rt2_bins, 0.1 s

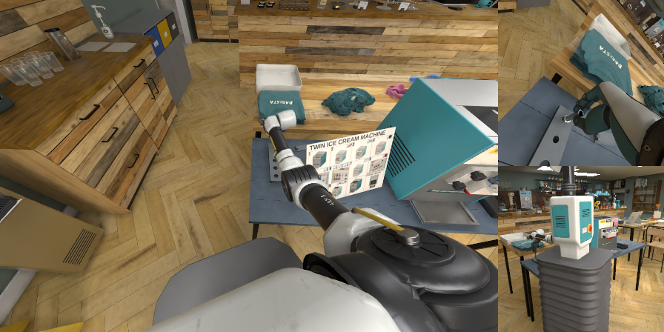R 651 -398 820, 0 0 -100, 92 -39 0, 5, tips 15 34 124, 24 54 126, 6 55 125, -10 41 58, -21 40 53. Base. Head -20 52. Camera 78 -30 1451, 56 -21 -80, -34 -94 1

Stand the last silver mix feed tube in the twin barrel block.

0 127 127 139 129 126 126 255 128 128 128 128 128 128 128 128 128 128 128 128 128 128 128 128 128 128 128 128
